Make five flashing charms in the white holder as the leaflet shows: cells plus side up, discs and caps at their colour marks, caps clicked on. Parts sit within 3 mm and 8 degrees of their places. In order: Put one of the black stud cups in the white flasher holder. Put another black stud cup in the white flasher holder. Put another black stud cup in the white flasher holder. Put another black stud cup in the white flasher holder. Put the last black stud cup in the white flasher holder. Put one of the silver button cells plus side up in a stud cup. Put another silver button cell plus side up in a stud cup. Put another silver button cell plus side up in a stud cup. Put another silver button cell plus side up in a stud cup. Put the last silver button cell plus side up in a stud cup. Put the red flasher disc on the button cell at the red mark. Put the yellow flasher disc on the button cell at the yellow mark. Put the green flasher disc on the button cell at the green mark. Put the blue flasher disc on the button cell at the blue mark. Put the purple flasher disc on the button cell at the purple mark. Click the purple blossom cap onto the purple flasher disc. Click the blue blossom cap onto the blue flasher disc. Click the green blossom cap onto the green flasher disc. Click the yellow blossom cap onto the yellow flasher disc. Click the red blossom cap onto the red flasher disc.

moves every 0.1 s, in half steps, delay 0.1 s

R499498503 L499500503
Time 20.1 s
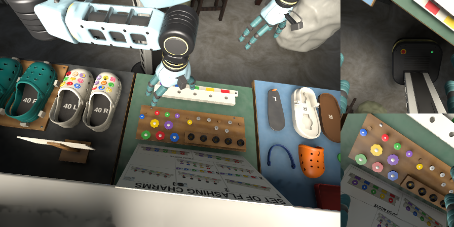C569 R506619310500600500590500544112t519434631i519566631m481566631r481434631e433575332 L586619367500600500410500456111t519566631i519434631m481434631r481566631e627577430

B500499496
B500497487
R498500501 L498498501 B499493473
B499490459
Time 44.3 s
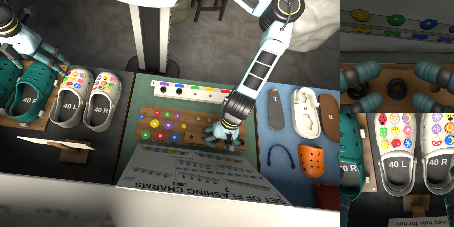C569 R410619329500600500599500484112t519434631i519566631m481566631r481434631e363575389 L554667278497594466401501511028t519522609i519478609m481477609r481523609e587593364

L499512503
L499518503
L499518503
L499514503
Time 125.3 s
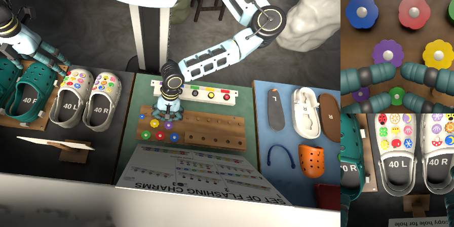C569 R409619329500600500599500484112t519434631i519566631m481566631r481434631e363575389 L505672305496594467401500511003t519510607i519491606m481487609r481513609e574596353

L569472557
L578486565
L582496567
L582500567
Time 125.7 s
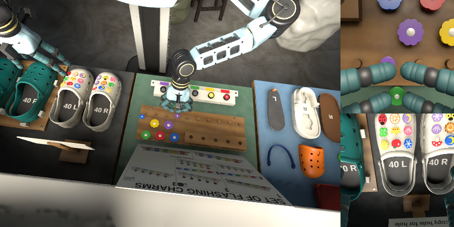C569 R409619329500600500599500484112t519434631i519566631m481566631r481434631e363575389 L515666313496594466401500512003t519510607i519491606m481487609r481513609e585594361

L582500567
L579504567
L566510556
L549516543
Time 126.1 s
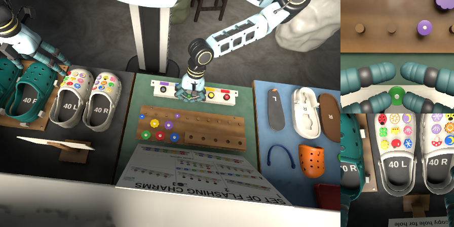C569 R410619329500600500599500484112t519434631i519566631m481566631r481434631e363575389 L529666324496594466401500512003t519510607i519491606m481487609r481513609e596592377

L526514524
hold
hold
L501500502
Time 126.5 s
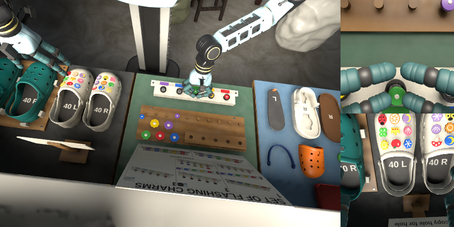C569 R410619329500600500599500484112t519434631i519566631m481566631r481434631e363575389 L535668330496594466401500512003t519510607i519491606m481487609r481513609e600592385

hold
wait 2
L501502502
L501506502
L501508502
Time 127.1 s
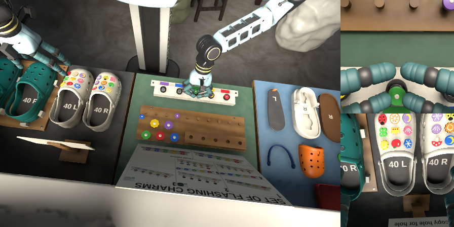C569 R410619329500600500599500484112t519434631i519566631m481566631r481434631e363575389 L535668330496594467401500511003t519510607i519491606m481487609r481513609e600592385

L499506503
hold
hold
L501500502
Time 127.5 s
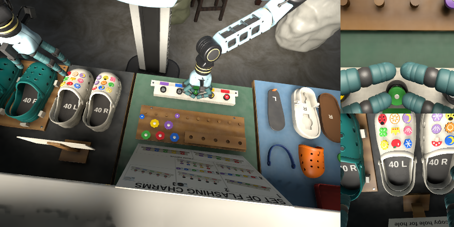C569 R410619329500600500599500484112t519434631i519566631m481566631r481434631e363575389 L535669330496594467401500511003t519510607i519491606m481487609r481513609e600592385

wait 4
L499498503
L499496503t500502501i500497501m500502498r500498498
Lt500506501i500493502m500497499r500503499
L498496501t500509502i500490503m500494500r500506500
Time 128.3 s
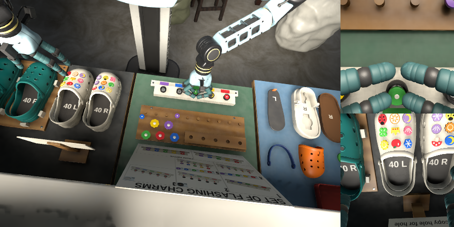C569 R410619329500600500599500484112t519434631i519566631m481566631r481434631e363575389 L535669330496594467401500511005t519511607i519490607m481487609r481513609e600592385

Lr500507500
Lr500505501
Lr500502500
L499498503
